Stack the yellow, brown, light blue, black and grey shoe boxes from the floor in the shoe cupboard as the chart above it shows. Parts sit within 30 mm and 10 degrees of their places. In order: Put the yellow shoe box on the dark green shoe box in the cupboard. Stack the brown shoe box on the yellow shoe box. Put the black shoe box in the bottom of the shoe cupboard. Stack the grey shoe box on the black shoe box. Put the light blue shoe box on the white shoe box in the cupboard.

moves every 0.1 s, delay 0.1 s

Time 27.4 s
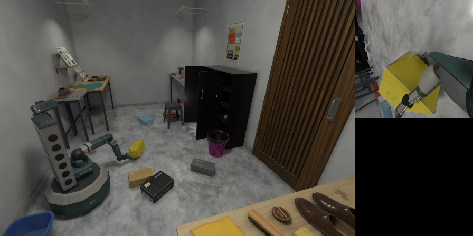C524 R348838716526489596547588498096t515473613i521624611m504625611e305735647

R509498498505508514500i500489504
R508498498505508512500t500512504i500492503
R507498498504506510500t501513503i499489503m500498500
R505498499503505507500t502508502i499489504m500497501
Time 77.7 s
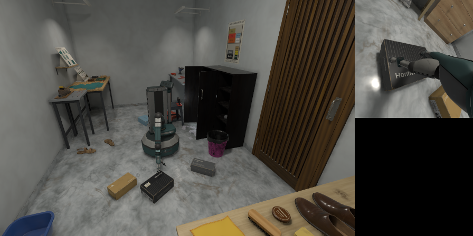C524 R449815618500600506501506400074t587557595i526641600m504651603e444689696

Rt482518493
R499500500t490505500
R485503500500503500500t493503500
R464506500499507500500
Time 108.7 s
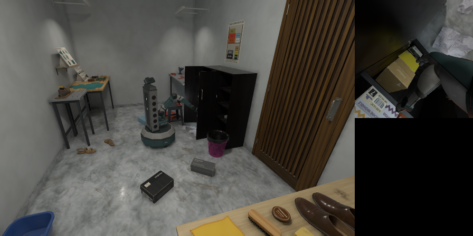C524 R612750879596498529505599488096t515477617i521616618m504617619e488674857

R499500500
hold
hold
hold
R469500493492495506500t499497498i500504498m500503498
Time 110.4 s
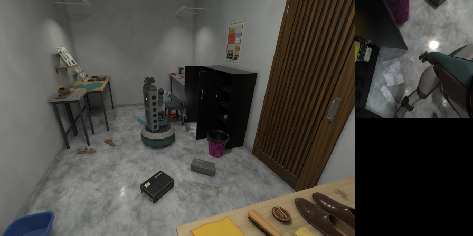C524 R537753872532570564508565425096t515464607i521629608m504630609e439654847

R485500514490469507500
R485500514491468506500
R485500513492468506500
R486500513493469506500
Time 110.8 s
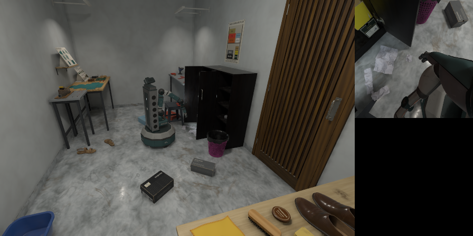C524 R529753877495580560539557428096t515464607i521629608m504630609e441654848

R486501513494469506500
R486501513494468506500
R485501512495467506500
R485501511496468506500
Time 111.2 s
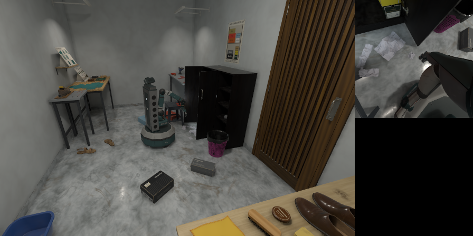C524 R523754881467582546561556444096t515464607i521629608m504630609e443654849

R485501511496468506500
R485502511497468507500
R485501510497468507500
R484502509498468507500
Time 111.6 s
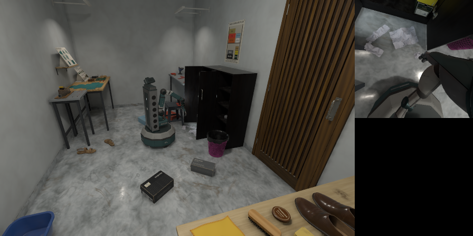C524 R514755885441579515576561479096t515464607i521629608m504630609e448655851

R484501509499468507500
R484502508499468507500
R484502507499468507500
R484501506500469507500
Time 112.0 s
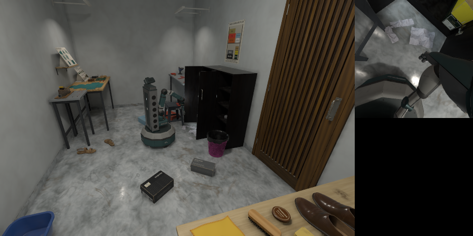C524 R507755888434573486573568511096t515464607i521629608m504630609e450656854

R485501505500471507500
R491501503500482505500
R498501500500494502500
hold
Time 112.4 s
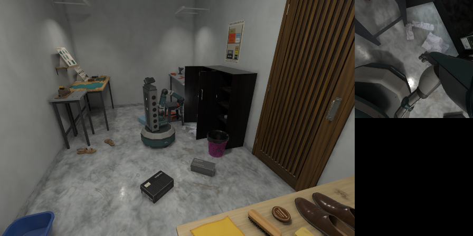C524 R502755889436568464559573534096t515464607i521629608m504630609e452656856

hold
hold
hold
B498500502
B492500506
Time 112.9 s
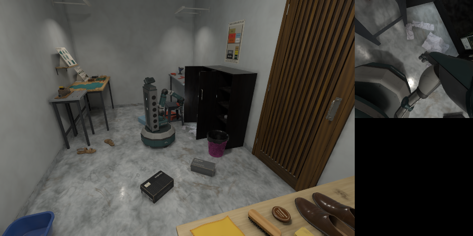C524 R502755889436568464559573534096t515464607i521629608m504630609e452656856

B482500513
B472500521
B464499528
B456499534
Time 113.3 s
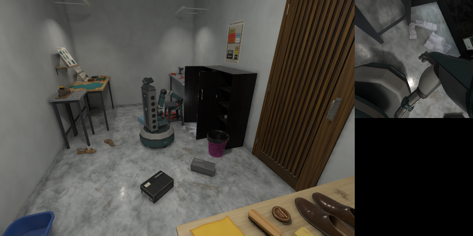C524 R495755888437568462558573535096t515464607i521629608m504630609e446656853

B449498537
R499499500 B443498542
B438497546
B434497549
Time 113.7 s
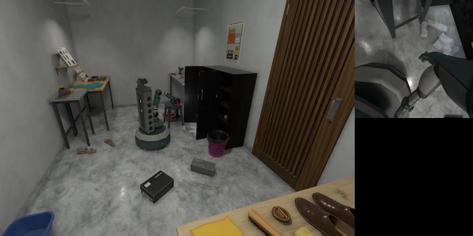C524 R471755884442568455554573542096t515464607i521629608m504630609e426656844

R500500500 B431497550
B430497550
B430497551
B432497550
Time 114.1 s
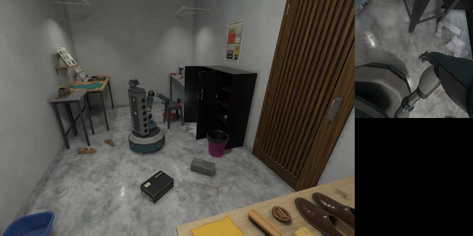C524 R440755873450568447547573549096t515464607i521629608m504630609e401656827

R500500500 B435497548
B439497545
B445497540
B450498536
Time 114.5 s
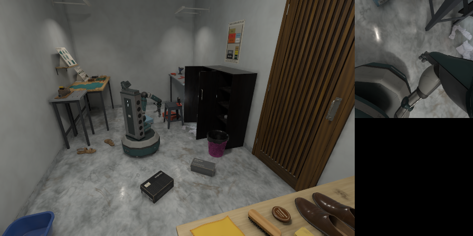C524 R411755859458568440539573556096t515464607i521629608m504630609e380656808

B458498529
R501500500 B466499524
B476499517
R501500499 B484499511
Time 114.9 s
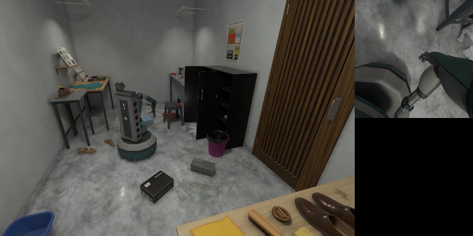C524 R394755848464568436534573559096t515464607i521629608m504630609e368656794

hold
R501500500 B498499497
B499499491
B497499484
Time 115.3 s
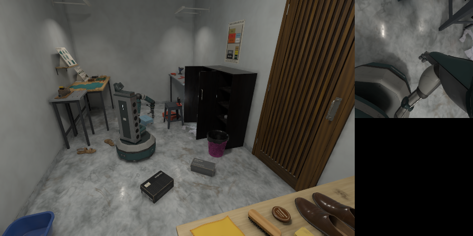C524 R391755844465568436533573560096t515464607i521629608m504630609e365656790

B496500476
B495500469
B494500463
B492500457
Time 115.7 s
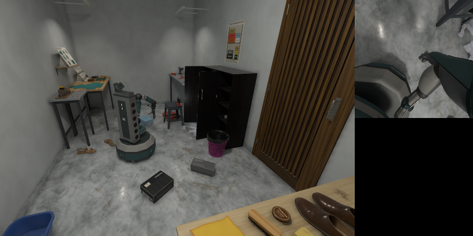C524 R396755840461568438537573557096t515464607i521629608m504630609e367656788

B491500450
B490500443
R501500499 B489500438
B488500434
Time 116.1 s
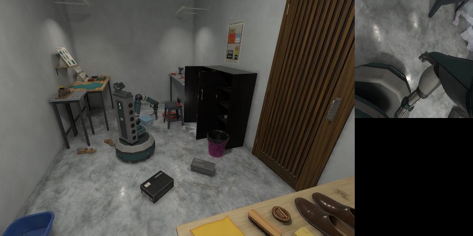C524 R405755829452568444544573552096t515464607i521629608m504630609e369656782

B487500429
B486500424
B486501420
B486501417
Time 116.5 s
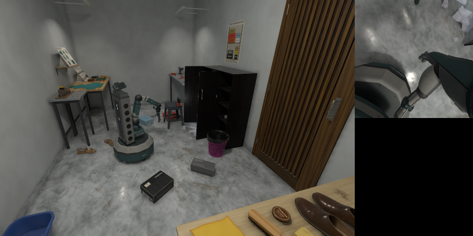C524 R415755812442568455554573542096t515464607i521629608m504630609e370656773

B485501415
B484501414
B484501412
B484501411
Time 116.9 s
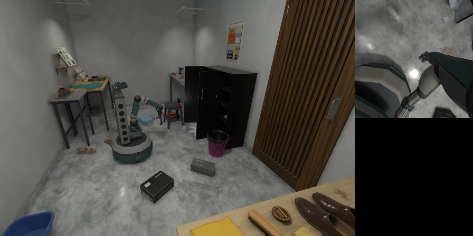C524 R423755789433568471562573527096t515464607i521629608m504630609e369656762

B484501411
B484501412
B485501413
B485501415
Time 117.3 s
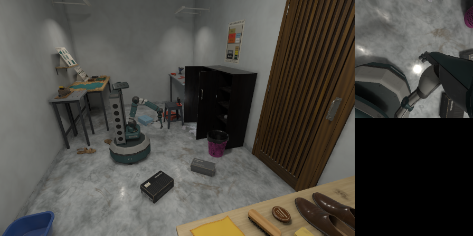C524 R424755764428568489567573511096t515464607i521629608m504630609e366656751

B485501417
B486501421
B487501424
B487501429
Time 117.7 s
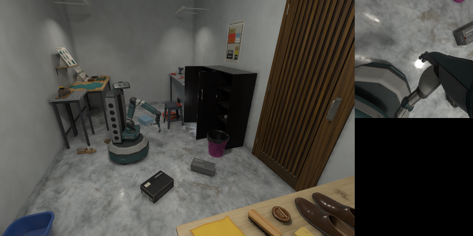C524 R420755740427568506568573494096t515464607i521629608m504630609e360656742

B487501433
B489501439
B490501445
B491501451
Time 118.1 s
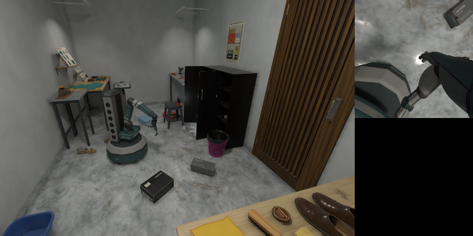C524 R412755722430568521565573481096t515464607i521629608m504630609e354656736

R500500501 B492500457
B493500464
B494500470
B496500477
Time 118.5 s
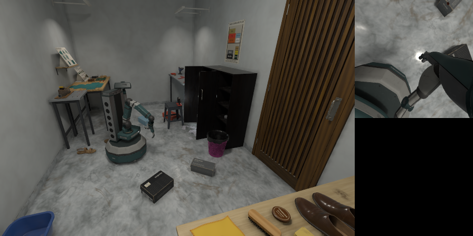C524 R404755711433568530562573472096t515464607i521629608m504630609e348656732

B497500485
R501500501 B498500492
hold
hold
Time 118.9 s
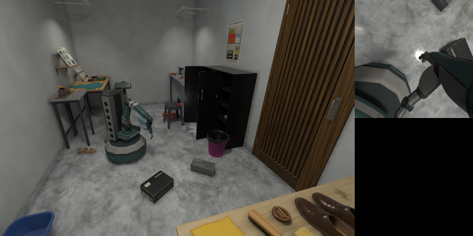C524 R402755708435568533561573469096t515464607i521629608m504630609e347656732

hold
Rt503502501i500501499 B500500500
Rt530521510i501504497m500504500
Rt558553506i503509494m500510500
Rt562585488i505511492m500518496
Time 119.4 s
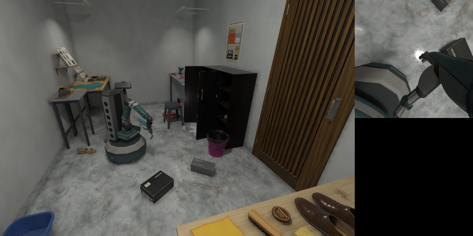C524 R402755708435568533561573469096t524469610i521631606m504631609e347656731

Rt531600466m500516495
Rt488588461m500508497
Rt473554475i501503497
Rt477525489m500502499
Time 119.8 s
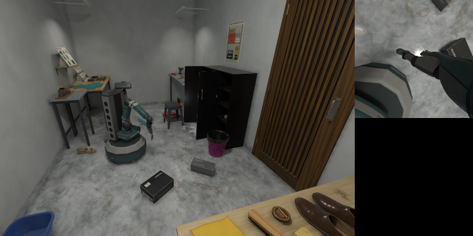C524 R402755708435568533561573469053t582578585i526641599m504651604e347656732

Rt488508498
R504506493499501498500t492503501m500502498
R511519480497504494500t495502500
R516529470495506491500
